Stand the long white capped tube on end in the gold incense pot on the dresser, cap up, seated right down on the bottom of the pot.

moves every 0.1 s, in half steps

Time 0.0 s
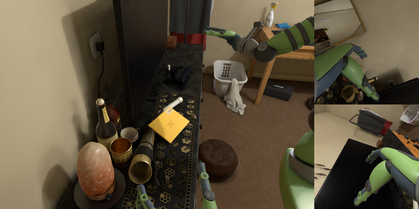C537 R550570466406486531528523593118t515472641i523610644m506610644e674529404 L506595307459488590591498541118t515527641i523390644m506390644e602531237

R502498501t500501500 L502498501
R501512504503496497500t500506502i500494500m500494500
R497532512505490489500t500511502i500488500m500488500
R492560523509482480500t500511504i500488500m500488500
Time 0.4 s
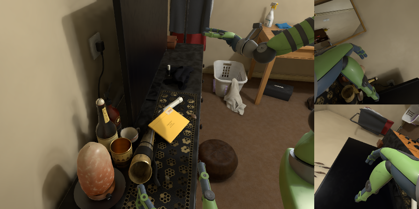C537 R550573467405488528526520594105t515481643i523601644m506601644e673529404 L506595307459488590591498541118t515527641i523390644m506390644e602531237

R487582532513476473500t500512501i500488500m500488500
R485596535514470469500t500509499i500488500m500488500
R483600535517468467500t500505498i500488500m500488500
R481600534517468465500t500505500i500495500m500495500
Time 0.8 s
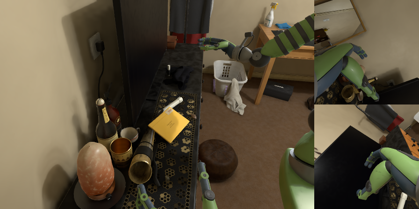C537 R547589472401503512512509599080t515491644i523586644m506586644e667529410 L506595307459488590591498541118t515527641i523390644m506390644e602531237

R479598532517468465500t500506501i500496500m500496500
R478594529518468463500
R476592527516468463500t500499501i500497500
R475588524516468463500t500511503i499490499m500494499
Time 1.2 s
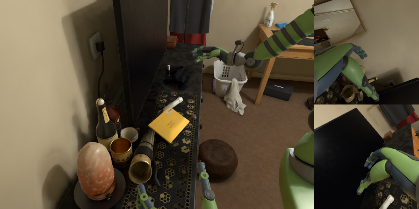C537 R543605476403523496495498600073t515495646i523582644m506584644e658530417 L506595307459488590591498541118t515527641i523390644m506390644e602531237

R473586524517468465500t500495498i500499500m500499500
R472582520517466465500t500507500i500494499m500496499
R470580519517468465500t500519503i499488498m500493499
R467576514517468465500t501531504i499482496m500490498
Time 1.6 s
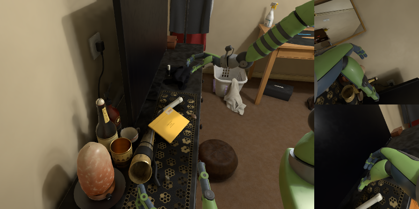C537 R538620479411542481476492597047t515510649i522570642m506576642e648532425 L506595307459488590591498541118t515527641i523390644m506390644e602531237

R465574514517468465500i499488497
R464570509517468465500t500474494i501517503m500509502
R463568509518468463500t499472495
R461564506517468465500t499486497i501513502m500507501
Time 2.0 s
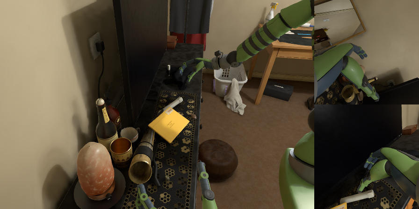C537 R533633480426561471456489589069t515498645i523581644m506582644e639536431 L506595307459488590591498541118t515527641i523390644m506390644e602531237

R460562504517468465500t500500499i500502500
R463558501517470467500t500500499i500502500m500501500
R466550497514472471500
R470538496513478474500
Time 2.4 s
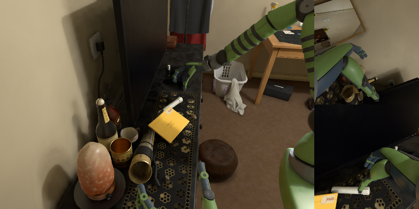C537 R527644480444576466440492580068t515499645i523583644m506583644e631541436 L506595307459488590591498541118t515527641i523390644m506390644e603531237

R476528498509482480500t500499500
R484516498507488487500
R492508498
hold
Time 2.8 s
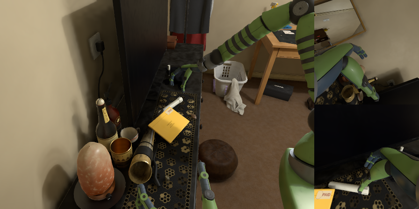C537 R525647480452581465434493575070t515498645i523583644m506583644e627543438 L506595307459488590591498541118t515527641i523390644m506390644e603531237

hold
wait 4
R505496497
hold
hold
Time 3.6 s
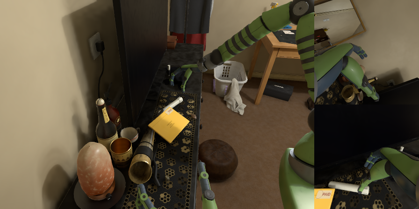C537 R525647479452581465434493575070t515498645i523583644m506583644e627543437 L506595307459488590591498541118t515527641i523390644m506390644e603531237

hold
R501500496i500499500m500499500
R496506482t500505501i500495500m500495500
R491516464
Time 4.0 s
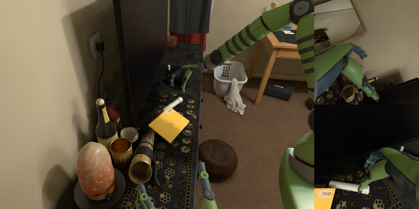C537 R525648478452581465434493575064t515501645i523580644m506580644e627543437 L506595307459488590591498541118t515527641i523390644m506390644e603531237

R485530448500498500500i500495500m500495500
R484542444500496500500t500504500i500495500m500495500
R486556451t500504500i500495500m500495500
R489564462500496500500t500504501i500495500m500495500
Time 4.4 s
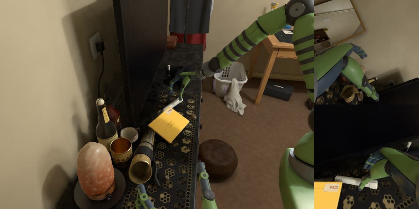C537 R522655470453581465433493574052t515506646i523574644m506574644e623544437 L506595307459488590591498541118t515527641i523390644m506390644e603531237

R494564476t500505501i500494500m500495500
R496554484t500505501i500495500m500495500
R500542492t500503500i500494500m500495500
R501528496t500503500i500494500m500495500
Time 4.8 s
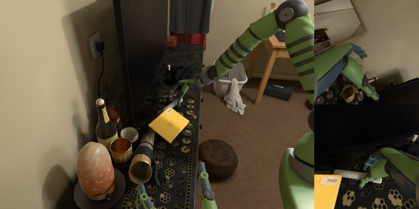C537 R521664468453581464432493573041t515511647i523567644m506567644e617548439 L506595307459488590591498541118t515527641i523390644m506390644e603531237

R501516496t500503500i500494500m500495500
Rt500504500i500494500m500495500
R502500499t500504500i500494500m500495500
Rt500504500i500494500m500495500
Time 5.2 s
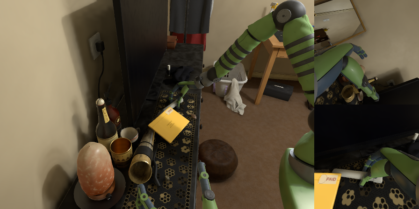C537 R521665467453581464432493573030t515515647i523559644m506561644e615549440 L506595307459488590591498541118t515527641i523390644m506390644e603531237

Rt500505500i500497500m500495500
Rt500499500i500500499m500495500
Rt500505500i499495498m500498499
Rt500516501i498488495m500495497
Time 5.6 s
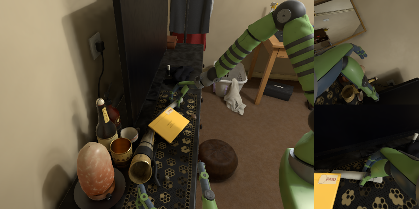C537 R521665467453581464432493573027t515516647i523558644m506559644e615549440 L506595307459488590591498541118t515527641i523390644m506390644e603531237

Rt501528500i498482493m500492496
Rt501531499i497481492m500491496
Ri497480492m499490496
hold
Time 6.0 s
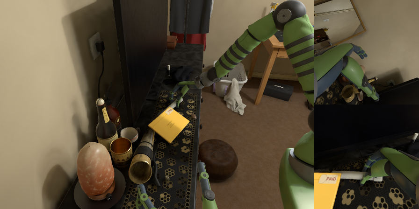C537 R522665467453581464433493574022t515521647i523558644m506559644e615549440 L506595307459488590591498541118t515527641i523390644m506390644e603531237

Ri497479491m499489495
hold
hold
R506492510
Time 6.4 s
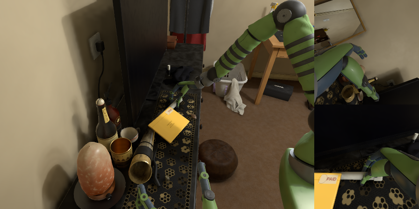C537 R522665467453581464433493573022t514521647i524558644m506559644e615549440 L506595307459488590591498541118t515527641i523390644m506390644e603531237

R511482520
R519464532
R522444533502498501500t503519500i496484494m500490495
R523414523507494506500t504517500i497486494m500491495
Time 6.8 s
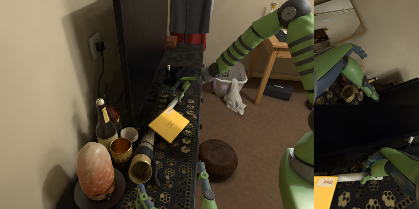C537 R524661471453581464432493573021t514521647i524556644m506559645e619547440 L506595307459488590591498541118t515527641i523390644m506390644e603531237

R521392508513488512500
R513378483520482520500
R504382462527476524500
R495390439531474525500
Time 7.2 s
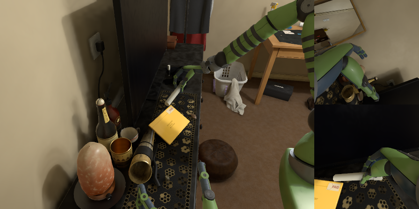C537 R526641470448580469427478564022t516520647i524556644m506559644e630540435 L506595307459488590591498541118t515527641i523390644m506390644e603531237

R487400424533472525500
R480408412535472526500
R475416405535472524500
R469424397537472524500
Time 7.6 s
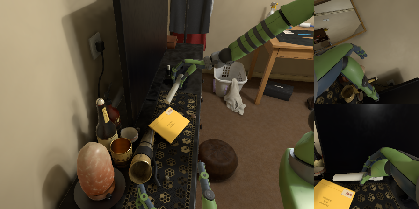C537 R522627456442578476423457546022t516520647i524556644m506559644e638535428 L506595307459488590591498541118t515527641i523390644m506390644e602531237

R466430392538474522500
R463438389538474520500
R460442386541474519500
R456450383541474517500
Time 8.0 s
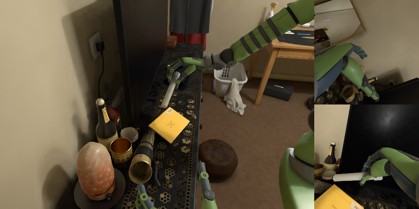C537 R515616439436575484423440523022t516520647i524556644m506559644e641533424 L506595307459488590591498541118t515527641i523390644m506390644e602531237

R454454383542476515500
R452460382542476513500
R450464383542476513500
R448468385544476512500
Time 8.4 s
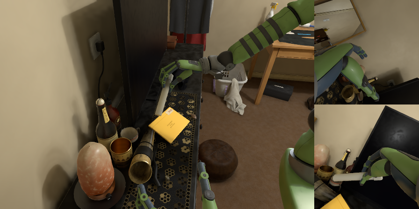C537 R508611423433574492426433501022t516520647i524556644m506559644e640532422 L506595307459488590591498541118t515527641i523390644m506390644e602531237

R445472388545476510500
R444476390546478508500
R442480392546478508500
R441486395546478506500
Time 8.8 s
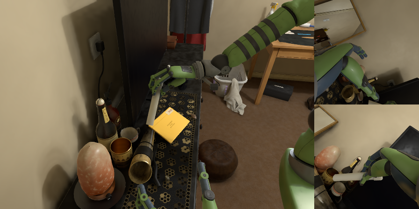C537 R497606403429571503432433471022t516520647i524556644m506559644e633532420 L506595307459488590591498541118t515527641i523390644m506390644e603531237

R440488399547480504500
R440490406545480502500
R441492410546480500500
R440496420546480498500 L502498499
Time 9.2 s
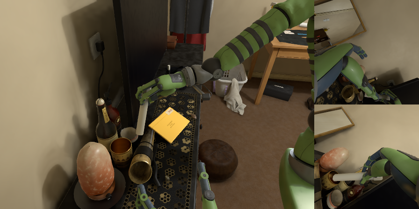C537 R486605389428569513437443447022t516520647i524556644m506559644e623533416 L506595307459488590591498541118t515527641i523390644m506390644e603531237

R439500426547480496500
R439502434547482494500t501518500i497487495m500492496
R439504441547482494500t501521499i497485494m500491496
R441506449548482492500t502524499i497484493m500490495
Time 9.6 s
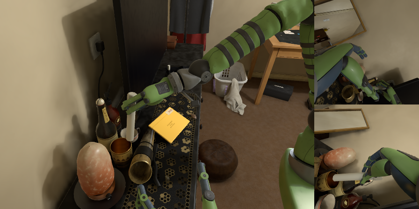C537 R477606380429567522441460430022t515520647i524556644m506559644e613534409 L506595307459488590591498541118t515527641i523390644m506390644e603531237

R444510461546482491500t502527499i497482492m500489495
R451512473542484490500i496482492
R460514485536488489500
R470512494529490491500
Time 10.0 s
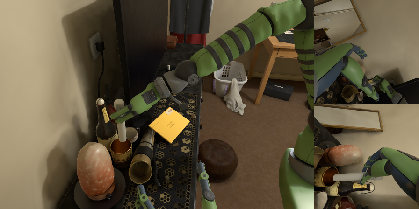C537 R469608375430564531446482418021t515521647i523557644m506559644e604536401 L506595307459488590591498541118t515527641i523390644m506390644e603531237

R480510499522492493500t502519499i498485494m500491495
Rt502516500i498487495m500492496
hold
hold
